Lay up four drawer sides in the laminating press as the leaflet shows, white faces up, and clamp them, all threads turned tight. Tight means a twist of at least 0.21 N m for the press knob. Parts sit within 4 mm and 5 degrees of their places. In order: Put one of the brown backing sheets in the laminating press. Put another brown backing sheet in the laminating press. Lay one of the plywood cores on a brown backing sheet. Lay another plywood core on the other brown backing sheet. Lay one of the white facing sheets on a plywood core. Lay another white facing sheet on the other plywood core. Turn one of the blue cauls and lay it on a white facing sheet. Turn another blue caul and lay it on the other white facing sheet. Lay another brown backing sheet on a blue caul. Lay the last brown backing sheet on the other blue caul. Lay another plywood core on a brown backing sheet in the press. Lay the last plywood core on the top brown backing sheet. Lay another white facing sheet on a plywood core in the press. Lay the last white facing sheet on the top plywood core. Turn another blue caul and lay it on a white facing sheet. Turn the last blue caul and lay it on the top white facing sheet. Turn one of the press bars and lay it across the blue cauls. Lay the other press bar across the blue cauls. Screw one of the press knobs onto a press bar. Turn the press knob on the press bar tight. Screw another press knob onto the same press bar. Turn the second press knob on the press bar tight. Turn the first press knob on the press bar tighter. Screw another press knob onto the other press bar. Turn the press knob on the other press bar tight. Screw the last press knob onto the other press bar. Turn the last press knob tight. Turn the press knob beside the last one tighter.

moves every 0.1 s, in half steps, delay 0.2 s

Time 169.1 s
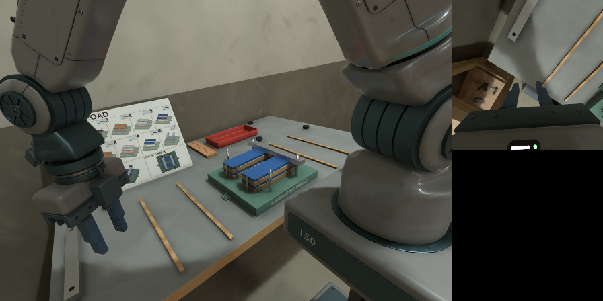C525 R442565314500600500527500596036e507448307

R405508545500530500500
R402508547500530500500
R402508547500532502500
R404514547500532502500
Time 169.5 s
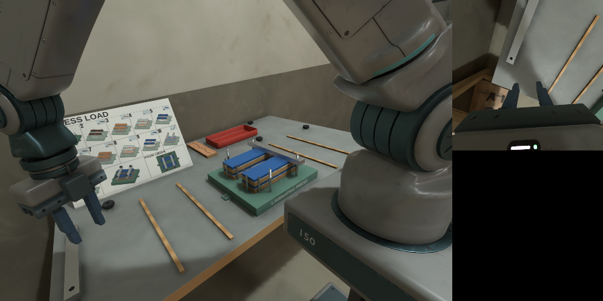C525 R426566322501600500544500590036e495457308

R409522542500534502500
R424542537500534502500
R442558527500534502500
R469572517500530500500
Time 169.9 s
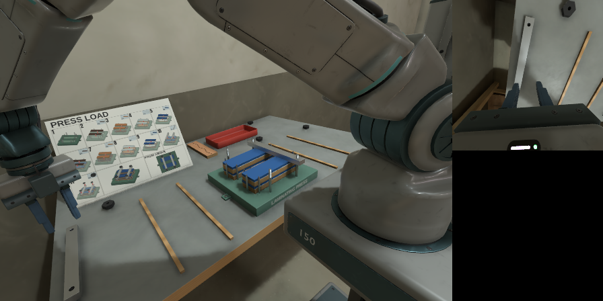C525 R406569331501600500564500577036e482472312

R487572505500524500500
R498558500500518502500
R500538500500512502500
R500518502
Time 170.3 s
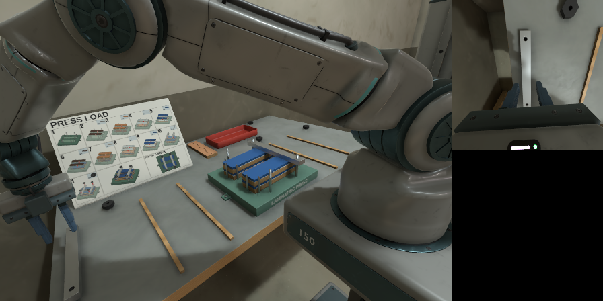C525 R398583335501600500579499562036e474487314

R500506500
hold
hold
R500500500
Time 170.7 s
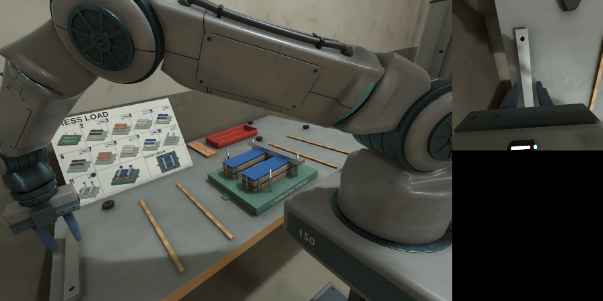C525 R397588335500600500582500558036e473489314

hold
R500502500
R498510500
R498520498
R498528498
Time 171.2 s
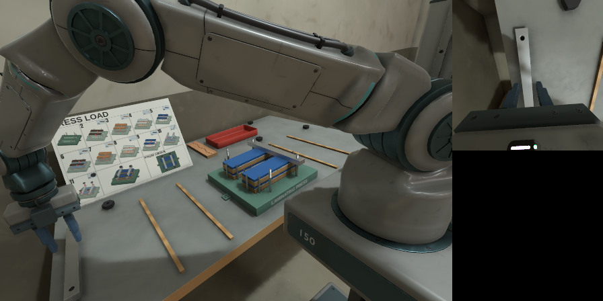C525 R398588335500600500582500558036e473489314

R498532498
R500532500
R500530500
R500522500
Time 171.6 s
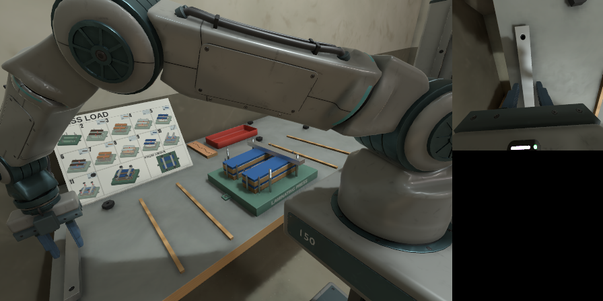C525 R397593335500600500582500558036e471493314

R500514500
hold
R500502500
hold
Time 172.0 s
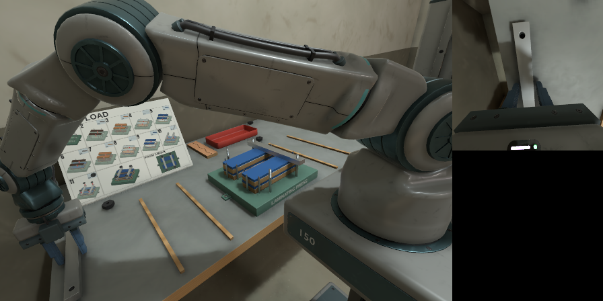C525 R397598335500600500582500558036e470496315

hold
R500500500500500500480
hold
hold
hold
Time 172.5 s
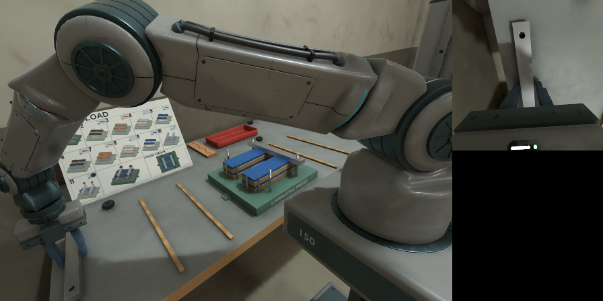C525 R397598335500600500582500558034e470496315

R500496500
R500484500
R500466500
R500440500
R502418500
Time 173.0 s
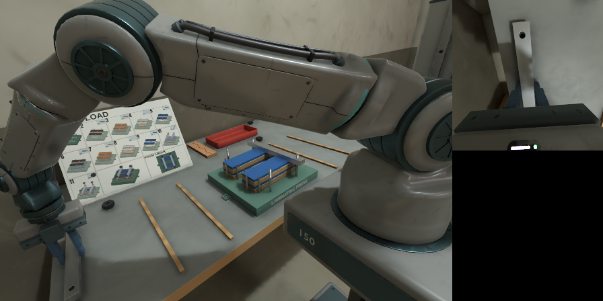C525 R397598335500600500582500558026e470495314

R504400501
R511394506
R537408521
R565432535
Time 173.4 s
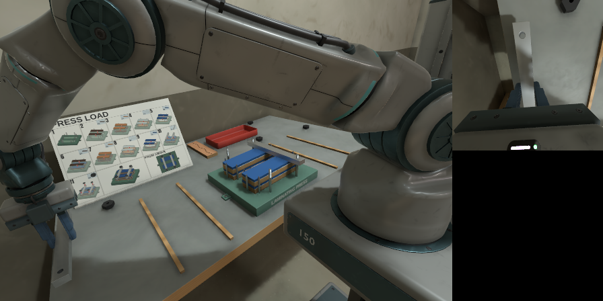C525 R397583335500600500582500558026e474486314

R588460547
R595482551
R597496553
R599498553
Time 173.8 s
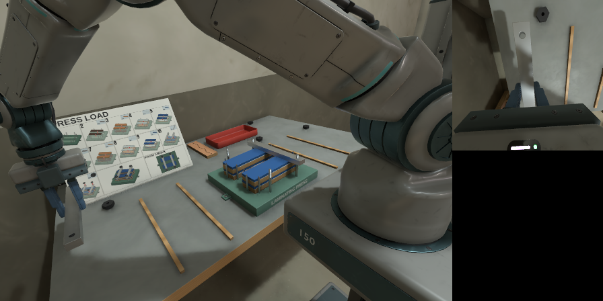C525 R409568341500600500582500558026e483470315

R599496551
R599496553
R597498553
R599498553
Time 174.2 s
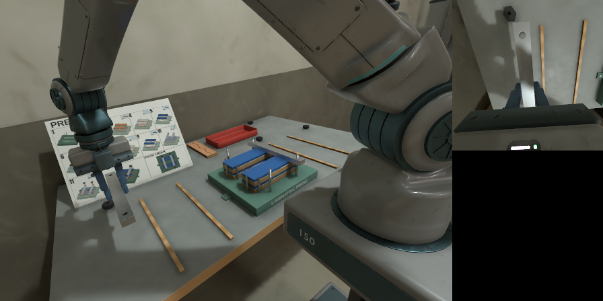C525 R429568352500600500582500558026e493459319

R599498553500498500500
R599498553
R599498553
R599498551
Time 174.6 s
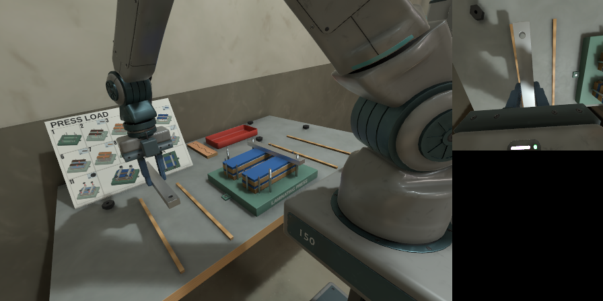C525 R449568363500600500581501558026e503451325

R597496551
R597498553
R597498553
R599498553
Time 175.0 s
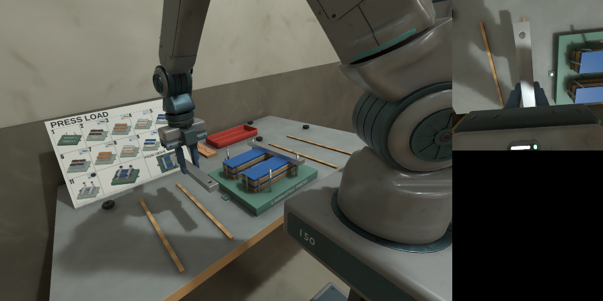C525 R469568374499600500581501559026e512445331

R599496553
R595498551
R585500545
R573504538
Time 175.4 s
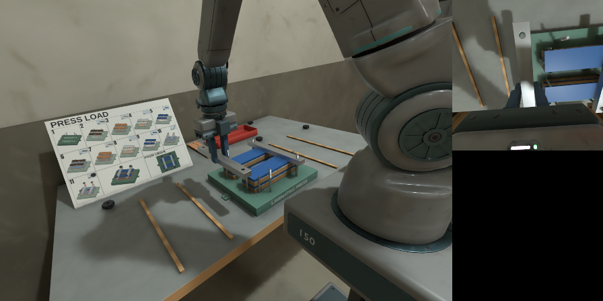C525 R490567385500600500581501559026e520442338

R553508528
R532510518
R512508508
hold
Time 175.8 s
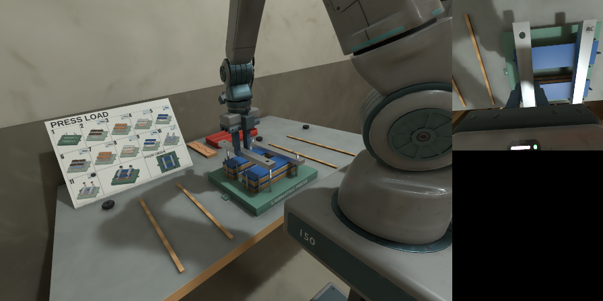C525 R505569394500600500581500558026e525441343

R500498500
hold
hold
hold
R500500500
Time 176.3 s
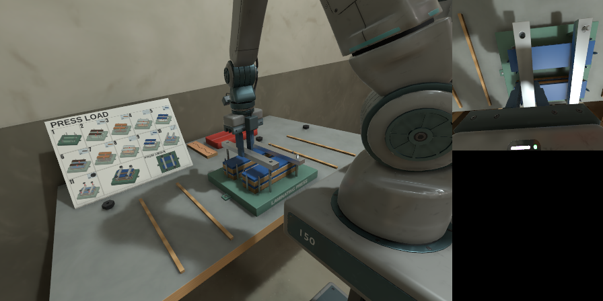C525 R507570395500600500581500558026e525441345

R498504502500498500500
R497508505
R497510505
R500510502
R500510500
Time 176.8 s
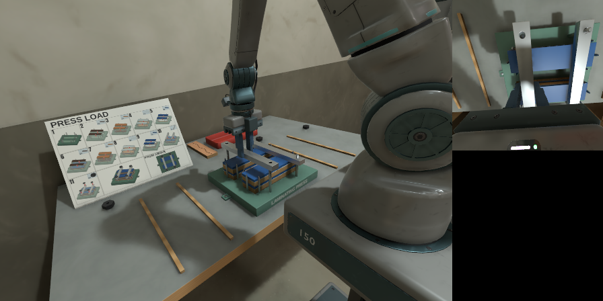C525 R506571395500600500581500559026e524442346

R500510500
R500510500
R502510500
R502512500
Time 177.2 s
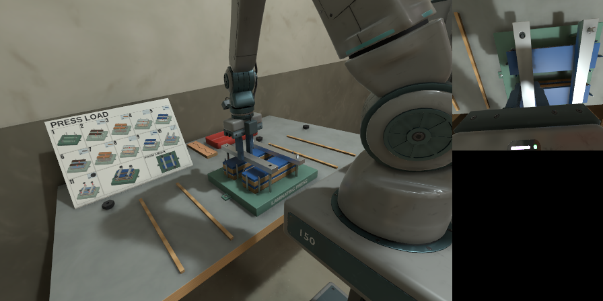C525 R506573396500600500581500559026e523443347

R500512500
R500510500
R500510500
R500510500
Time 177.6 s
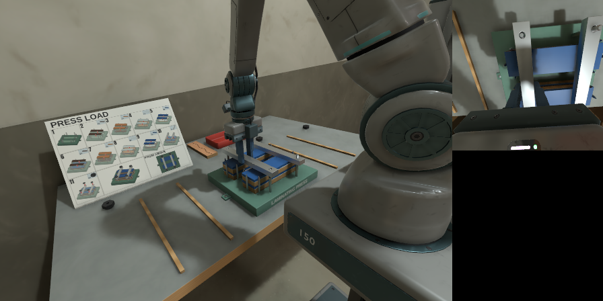C525 R506576396500600500581500559026e521444349

R500510500
R500506500
hold
hold
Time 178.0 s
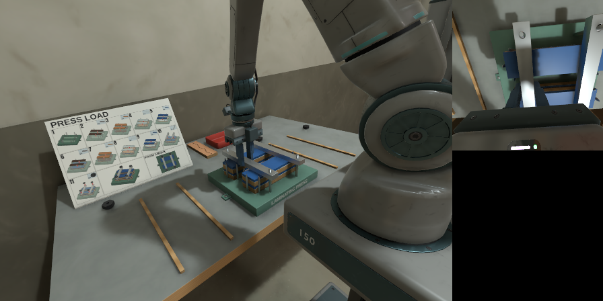C525 R506579396500600500581500559026e520446351

hold
R500500500500500500516
hold
hold
hold
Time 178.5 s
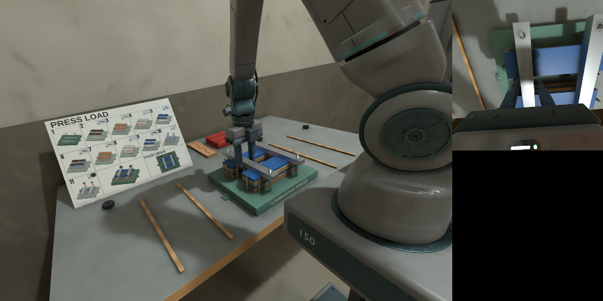C525 R506579396500600500581500559042e520446351

R500492498
R500478498
R503462514
R510452539
R518458566500498500500
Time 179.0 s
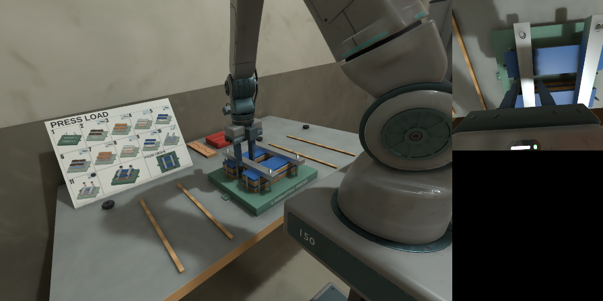C525 R506577395500600500581500559042e521445350

R523476591
R526492605500496500500
R528498611
R527500609500496500500
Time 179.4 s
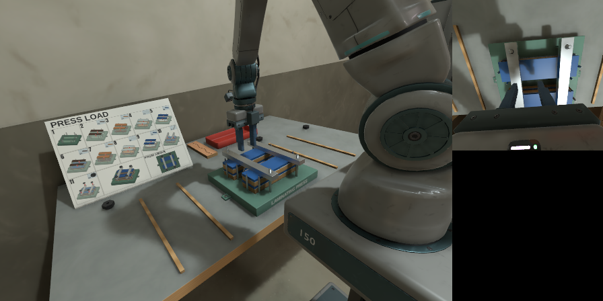C525 R509569408500600500580500560042e524444352

R527500609e491540565
R527500609e493544565
R529500608502498500500
R529500608502496502500
